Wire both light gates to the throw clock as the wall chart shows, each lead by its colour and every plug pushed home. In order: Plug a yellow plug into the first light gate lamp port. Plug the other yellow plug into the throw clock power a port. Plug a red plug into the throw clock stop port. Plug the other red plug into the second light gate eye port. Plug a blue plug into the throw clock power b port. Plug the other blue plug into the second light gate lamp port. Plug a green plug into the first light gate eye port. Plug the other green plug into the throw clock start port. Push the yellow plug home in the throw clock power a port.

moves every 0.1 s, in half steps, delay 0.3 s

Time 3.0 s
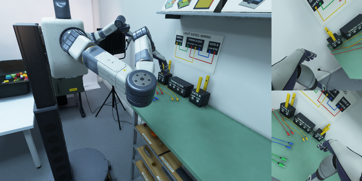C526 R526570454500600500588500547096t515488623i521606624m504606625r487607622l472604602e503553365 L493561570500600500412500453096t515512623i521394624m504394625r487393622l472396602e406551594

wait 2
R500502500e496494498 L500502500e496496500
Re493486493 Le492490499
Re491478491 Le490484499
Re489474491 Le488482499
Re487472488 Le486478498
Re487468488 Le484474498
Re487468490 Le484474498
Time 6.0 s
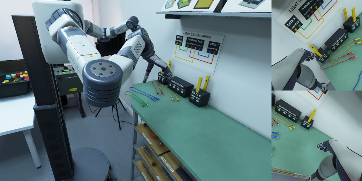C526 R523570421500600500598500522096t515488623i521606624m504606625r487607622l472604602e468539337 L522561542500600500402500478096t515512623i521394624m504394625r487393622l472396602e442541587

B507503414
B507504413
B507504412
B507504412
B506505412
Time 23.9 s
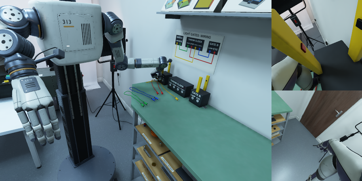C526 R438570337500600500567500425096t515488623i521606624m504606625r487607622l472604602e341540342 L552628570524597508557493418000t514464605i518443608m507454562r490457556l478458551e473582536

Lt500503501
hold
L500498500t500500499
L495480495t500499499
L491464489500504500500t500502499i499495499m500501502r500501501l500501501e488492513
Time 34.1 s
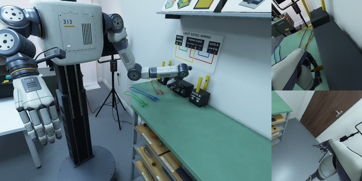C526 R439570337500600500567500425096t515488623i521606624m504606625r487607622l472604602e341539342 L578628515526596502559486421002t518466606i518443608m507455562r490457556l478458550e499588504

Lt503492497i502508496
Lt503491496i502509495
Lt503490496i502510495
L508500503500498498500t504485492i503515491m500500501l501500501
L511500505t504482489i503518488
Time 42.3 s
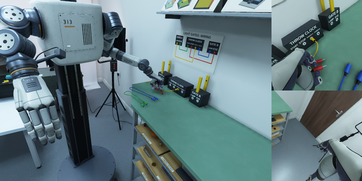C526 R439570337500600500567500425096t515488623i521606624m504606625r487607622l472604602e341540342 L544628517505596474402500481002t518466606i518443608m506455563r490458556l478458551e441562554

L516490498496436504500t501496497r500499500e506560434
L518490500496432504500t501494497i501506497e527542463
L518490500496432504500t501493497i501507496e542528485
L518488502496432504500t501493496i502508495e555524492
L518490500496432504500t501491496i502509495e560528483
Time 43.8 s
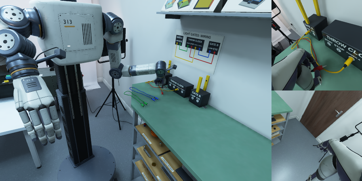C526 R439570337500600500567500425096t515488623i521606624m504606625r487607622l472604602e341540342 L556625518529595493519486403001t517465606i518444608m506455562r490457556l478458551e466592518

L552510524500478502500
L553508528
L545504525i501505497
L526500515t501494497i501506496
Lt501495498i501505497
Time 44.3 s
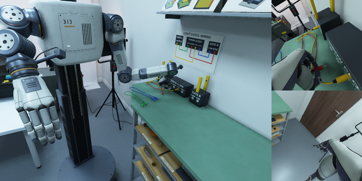C526 R439570337500600500567500425096t515488623i521606624m504606625r487607622l472604602e341540342 L566628522528596501553485417002t518466606i519443609m506455562r490457556l478458551e485593504

hold
hold
hold
hold
hold
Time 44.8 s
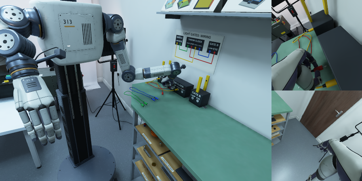C526 R439570337500600500567500425096t515488623i521606624m504606625r487607622l472604602e341540342 L569628524528596501553485417002t518466606i519443608m506455562r490457556l478458551e488592505

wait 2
L500500500500498500500
L502500500500496500500
L502500500500496500500
L504500500500496500500
L502500502500494500500
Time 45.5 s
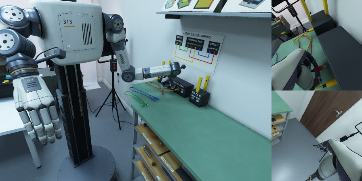C526 R439570337500600500567500425096t515488623i521606624m504606625r487607622l472604602e341539342 L569628524528596501553485417002t518466607i519443608m506455562r490457556l478458551e488592505

L502500502500494500500
L502500502
L504500500500496502500
L504500500500496502500
L506500503500496500500
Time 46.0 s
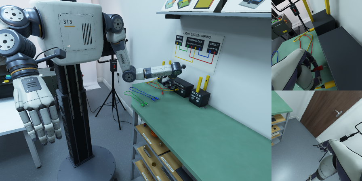C526 R439570337500600500567500425096t515488623i521606624m504606625r487607622l472604602e341540342 L570628524528596502557485419002t518466607i519444608m506455562r490457556l478458551e489592504

L507500505500496500500
L509500505
L511500505
L513500506
hold
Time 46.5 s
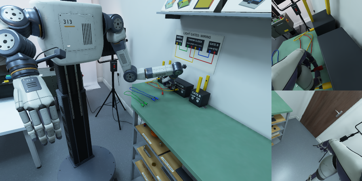C526 R439570337500600500567500425096t515488623i521606624m504606625r487607622l472604602e341540342 L571628525527596503559485421002t518466607i519444608m506455562r490457556l478458551e491591503

Lt503493497i501506497
L505500505t503492496i501507496
Li501508495
Lt502490496i501509495
Lt502489495i502510495
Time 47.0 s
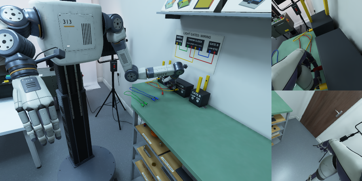C526 R438570337500600500567500425096t515488623i521606624m504606625r487607622l472604602e341540342 L572628526527596503560485421002t517466606i519443608m506455562r490457556l478458551e493590503

Lt503488494i502511494
L506500503t504483490i504516490m500500501
L511500505t504481489i504517489
L515500508500498500500t504480488i504518488
L519500510
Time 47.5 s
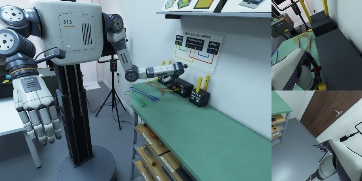C526 R439570337500600500567500425096t515488623i521606624m504606625r487607622l472604602e341540342 L573628526527596503560485421001t517465606i518444608m506455562r490457556l478458551e493590503

L523500513500496500500t505481489m500500499
L525500513
L523500511
L519500508500498498500t504482489
Le511494509
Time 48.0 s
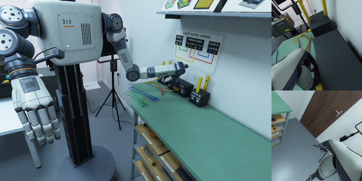C526 R438570337500600500567500425096t515488623i521606624m504606625r487607622l472604602e341540342 L575628527527596503561486422000t516465606i519444608m506455563r490457556l478458551e496590503

hold
hold
hold
L508500503
L502500500t505486493i503515491
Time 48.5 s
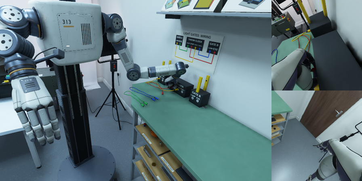C526 R438570337500600500567500425096t515488623i521606624m504606625r487607622l472604602e341540342 L575628527527596504562486423000t513464605i518443608m506455562r490457556l478458551e497589504

Lt502495498i501506498
Lt499501500i499499500
Lt499503500i499497500
L504502500t500504501i500497499
hold
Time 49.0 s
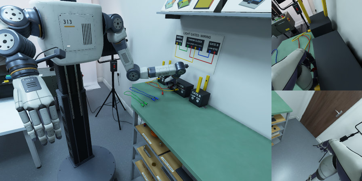C526 R439570337500600500567500425096t515488623i521606624m504606625r487607622l472604602e342540342 L575628527527596504562485423000t514465606i519443609m506455562r490457556l478458551e496589504

L498498500t500500499
L493480495t500498499
L487464492502504500500t501502499i499495500m500501502r500501502l500501501
L485462494502518498500t502503500m500501506r500503503l500502504
L484474496502536498500t503504501m500500507r500502506l501503504
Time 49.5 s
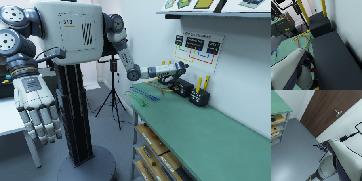C526 R439570337500600500567500425096t515488623i521606624m504606625r487607622l472604602e341540342 L575627527527596503562485423005t513467606i518440608m506455562r490457556l478458551e496589504

L482486498502554498500t503502501m500500506r500500505l501501505
L482492498504564496500m500500506r500500503e431504558
L480496498504568496500r500500502l500500503e426498568
L480496498504570496500r500500502
L480494498502570496500m500500501r500500502l500500502
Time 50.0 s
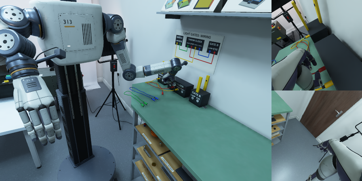C526 R439570337500600500567500425096t515488623i521606624m504606625r487607622l472604602e341540342 L572621526528596498539486409011t516471606i517435608m506456570r490459562l478461556e489591509

L482494498504570496500m500500501r500500502
L482496500504570496500l501500501e433472571
L482498500504570496500r500501501e435462575
L482500500502570496500e439456573
L484502498502568496500e447450570
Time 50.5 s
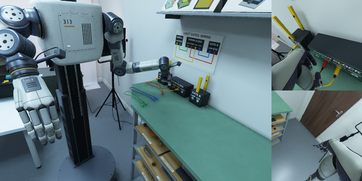C526 R439570337500600500567500425096t515488623i521606624m504606625r487607622l472604602e341539342 L567619525526595485482490402011t517471606i517435608m506457574r490459565l478461559e472589524

L484508498502570496500e453444571
L484510496503570494500e462438570
L484512498503570494500e471430571
L484512498502570496500e487420573
L484512498502570496500e502416571
